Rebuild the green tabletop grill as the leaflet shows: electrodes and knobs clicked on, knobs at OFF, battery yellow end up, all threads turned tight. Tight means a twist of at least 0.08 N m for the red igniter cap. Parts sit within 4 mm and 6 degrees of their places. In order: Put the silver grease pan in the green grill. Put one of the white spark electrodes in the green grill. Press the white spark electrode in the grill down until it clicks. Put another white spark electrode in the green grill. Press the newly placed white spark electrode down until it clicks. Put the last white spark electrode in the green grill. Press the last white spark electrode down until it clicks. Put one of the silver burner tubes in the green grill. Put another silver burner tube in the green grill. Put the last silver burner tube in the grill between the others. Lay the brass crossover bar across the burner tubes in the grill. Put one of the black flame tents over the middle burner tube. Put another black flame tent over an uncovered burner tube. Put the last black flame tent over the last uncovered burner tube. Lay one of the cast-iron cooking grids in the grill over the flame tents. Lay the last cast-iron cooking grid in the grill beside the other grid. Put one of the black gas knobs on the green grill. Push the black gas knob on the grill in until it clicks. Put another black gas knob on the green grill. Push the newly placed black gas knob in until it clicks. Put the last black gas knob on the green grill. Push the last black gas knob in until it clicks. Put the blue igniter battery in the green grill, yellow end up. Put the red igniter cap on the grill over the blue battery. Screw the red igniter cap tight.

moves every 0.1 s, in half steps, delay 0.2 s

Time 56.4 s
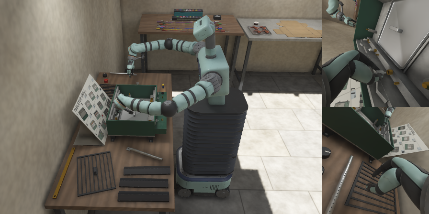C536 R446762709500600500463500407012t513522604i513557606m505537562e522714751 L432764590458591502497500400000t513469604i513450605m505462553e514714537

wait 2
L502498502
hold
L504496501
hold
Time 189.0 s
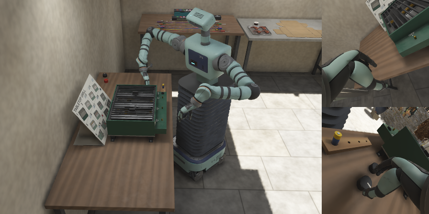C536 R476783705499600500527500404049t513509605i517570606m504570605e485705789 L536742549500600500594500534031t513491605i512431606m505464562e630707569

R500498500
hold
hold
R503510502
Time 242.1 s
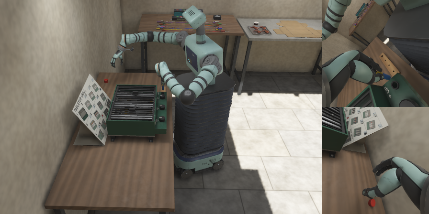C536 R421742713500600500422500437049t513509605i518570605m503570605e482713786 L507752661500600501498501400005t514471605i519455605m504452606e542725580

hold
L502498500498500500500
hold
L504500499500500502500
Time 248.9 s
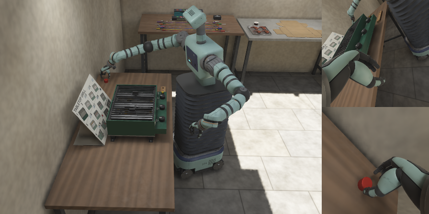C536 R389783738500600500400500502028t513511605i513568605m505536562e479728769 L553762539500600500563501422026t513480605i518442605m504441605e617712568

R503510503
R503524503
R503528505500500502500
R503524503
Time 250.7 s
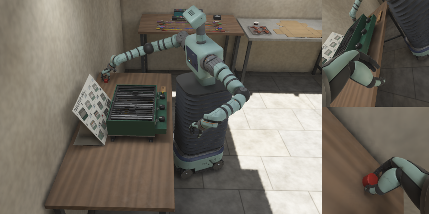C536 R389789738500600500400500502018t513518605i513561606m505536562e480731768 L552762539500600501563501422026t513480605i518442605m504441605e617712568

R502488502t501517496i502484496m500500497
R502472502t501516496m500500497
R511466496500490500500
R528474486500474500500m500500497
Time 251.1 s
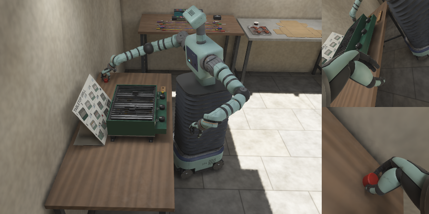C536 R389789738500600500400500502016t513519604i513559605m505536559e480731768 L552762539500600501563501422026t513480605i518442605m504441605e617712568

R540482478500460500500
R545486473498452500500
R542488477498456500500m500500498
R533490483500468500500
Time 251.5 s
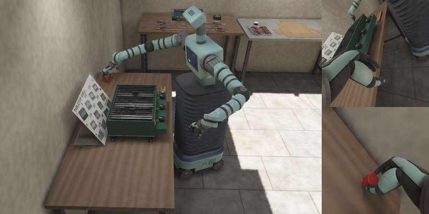C536 R394783735499600501401499485016t513520604i513559605m505536556e482730775 L553762539500600501563501422026t513480605i518442605m504441605e617712568

R519494490500480500500 L502496502
R509498496
Rm500501499
R502496502
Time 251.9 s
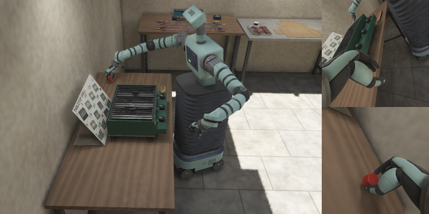C536 R401782731499600500408499461016t513520604i513559605m505536554e484730781 L553762539500600501563501422026t513480605i518442605m504441605e617712568

hold
R502492502 L502492502
R502480502e499486494 L503480503e500498500
R502464502e505474489 L503466503e502488502
R502450502e508466483 L503454503498500502500e500474502
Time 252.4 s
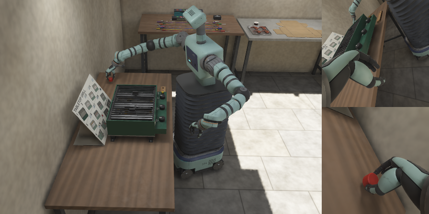C536 R401782731499600500408499460016t513520604i513559605m505537553e484730781 L552762539500600500563501422026t513480605i518442605m504441605e617712568

R504444501e508464483 L503446503e500466500
R503452503e508464483 L503452503500500500500e496466499
R502458502e506464483 L500456502e494466499
R500460502e506464483 L500458502e496466499
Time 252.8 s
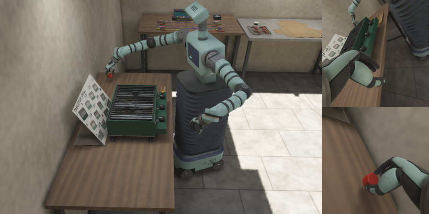C536 R401773731499600500408499460016t513520604i513559605m505537553e485723779 L553754539499600500563500422026t513480605i518442605m504441605e618707569

R500464500e506466483 L502460502e498468502
R502464502e505466485 L502460502e498470502
R504462501e505466485 L502462502e496468501
R503462503e506466483 L501462504e496468501
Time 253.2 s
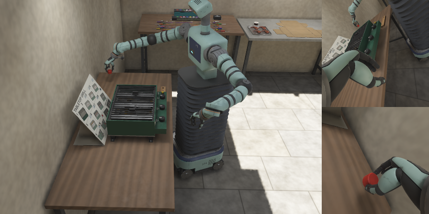C536 R401763731499600500408499460016t513520604i513559605m505537553e487715776 L553744539499600500563501422026t513480605i518442605m504441605e618699569

R502462502e506464481 L501460504e496466501
R502462502e504462480 L502458502e496464501
R502466500e504464480 L502462502e494466501
R502474502e505468477 L502472502e494472501
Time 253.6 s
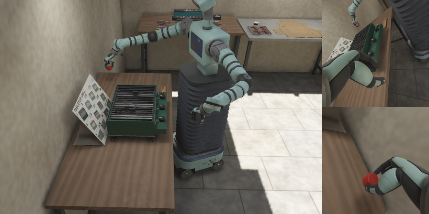C536 R401755731499600500408499460016t513520604i513559605m505537553e488707773 L553736539499600500563501422026t513480605i518442605m504441605e618692569

Re502484482 L502484502500500498500
Rt502516496
hold
L500494502
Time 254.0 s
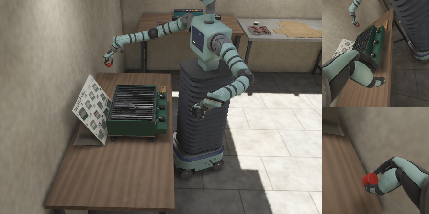C536 R401749731499600500408499460016t513520604i513559605m505537553e490700769 L553730539500600500563500422026t513480605i518442605m504441605e617685569

R502494502
hold
B497504500
B491513500
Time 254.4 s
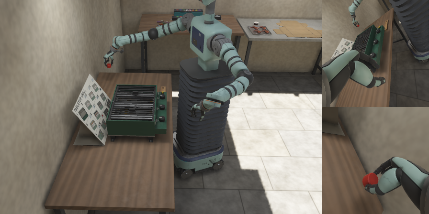C536 R401750731499600500408499460016t513519604i513559605m505537553e490701770 L552730539500600500563500422026t513480605i518442605m504441605e617686569

R506492499500500500500 B483525500
R512488494 B476536500
B471544501
B468548501
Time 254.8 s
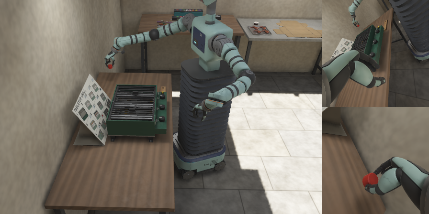C536 R405751728500600499408500460016t513519604i513559605m505537553e495701766 L556729537501600500563499422026t513480605i518442605m504441605e622686565

B467549501
B468547500
B472542500
B478533500
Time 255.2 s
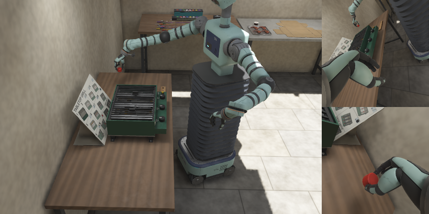C536 R426749711499600500408499460016t513519604i513559605m505537553e514701751 L579731520500600501563501422026t513480605i518442605m504441605e642686551

B484523501
B492512501
hold
hold
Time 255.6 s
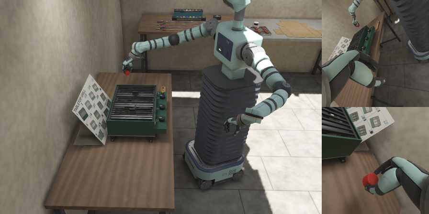C536 R441749700499600500408499460016t513519604i513559605m505537553e528701739 L593731509500600501563501422026t513480605i518442605m504441605e656686539

hold
hold
hold
hold
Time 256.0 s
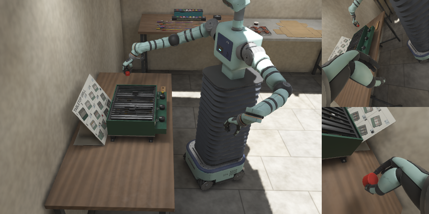C536 R440751700500600500408500460016t513519604i513559605m505537553e529701738 L592730509500600500563500422026t513480605i518442605m504441605e657686539

hold
hold
hold
R502480502500498500500
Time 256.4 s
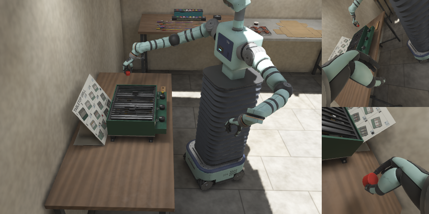C536 R441750699499600500408499460016t513519604i513559605m505537553e529701739 L594730508500600501563500422026t513480605i518442605m504441605e657686539

R509462498500492500500
R530468486500472500500
R549482472500452500500
R559490464498440500500
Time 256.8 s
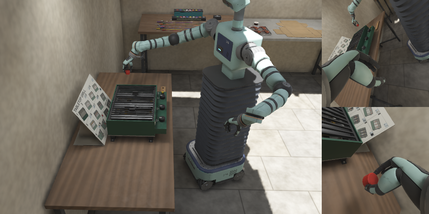C536 R441746699500600500410500457016t513519604i513559605m505537553e529700740 L593730509500600500563500422026t513480605i518442605m504441605e657686539

R564494463498432500500
R564494461500430500500
R565494459500430500500
R567492460498428498500
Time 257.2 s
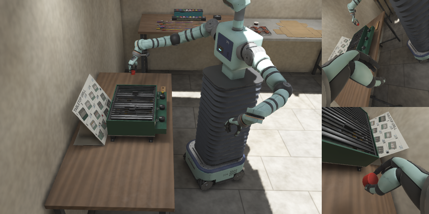C536 R453744692499600500435499424016t513519604i513559605m505537553e532702745 L593730509500600500563500422026t513480605i518442605m504441605e657686539

R567492460498428498500
R567492460498430498500
R567494460500430498500
R567494460500430500500
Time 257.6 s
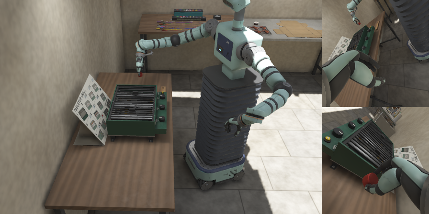C536 R467743683499600500482500402016t513519604i513559605m505537553e532704743 L593730509500600500563500422026t513480605i518442605m504441605e657686539

R567494460498428500500
R567494458498428498500
R567494460500430498500
R567498460500430498500
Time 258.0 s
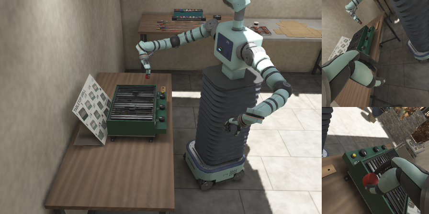C536 R481742674499600499535499406016t513519604i513559605m505537553e530704736 L593730509500600500563500422026t513480605i518442605m504441605e657686539

R567502460500430500500
R564510461500432500500
R561522465500436498500
R547544472500450498500
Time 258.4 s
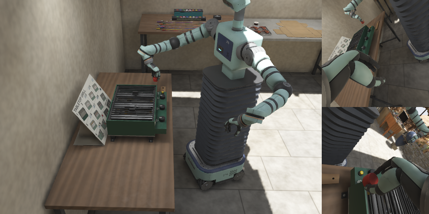C536 R495743664500600499577500436016t513519604i513559605m505537553e528703727 L593730508500600500563500422026t513480605i518442605m504441605e657686539

R533562483500466500500
R518558494500484500500
R506544499500496500500
R502522502
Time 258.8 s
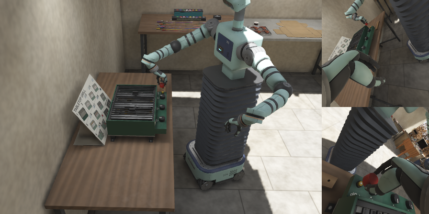C536 R506752658501600500595499470016t513519604i513559605m505537553e530706716 L593730508500600500563500422026t513480605i518442605m504441605e657686539

hold
hold
hold
R504504501498500502500
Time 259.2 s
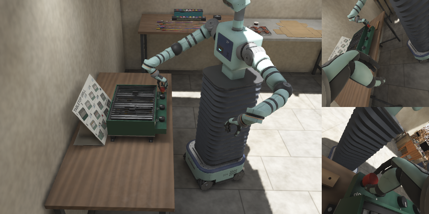C536 R506758657501600500596499472016t513519604i513559605m505537553e532708714 L593730509500600500563500422026t513480605i518442605m504441605e657686539

R504512501494500501500
R502514502496500499500
R502512502
R502514502
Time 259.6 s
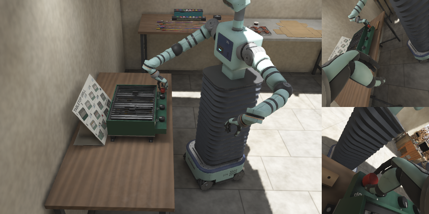C536 R507760657500600498596499472016t513519604i513559605m505537553e532710714 L593730508500600500563500422026t513480605i518442605m504441605e657686539

R502514502
hold
hold
hold
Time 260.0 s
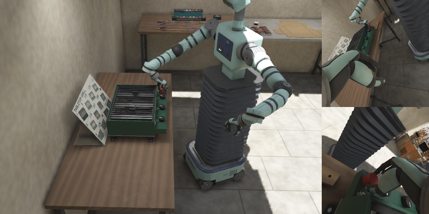C536 R506764657501600497596498472016t514519604i514559605m505537553e533711712 L593730508500600500563500422026t513480605i518442605m504441605e657686539

R502504502502500500500
R502504502504508501500
R502504502504546501500
R502506502502588500500
R503506507500610500500
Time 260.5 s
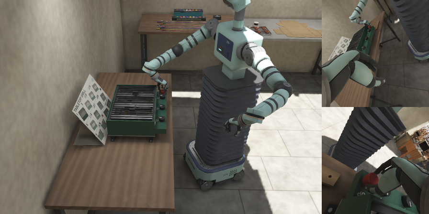C536 R506764657501600498596499471016t514520604i514559605m505537553e533711713 L593730509500600500563500422026t513480605i518442605m504441605e657686539

R503506507500616500500e551558590
R503506507500620498500
R503506505498620500500e561550563
R503506505498618500500e566550542
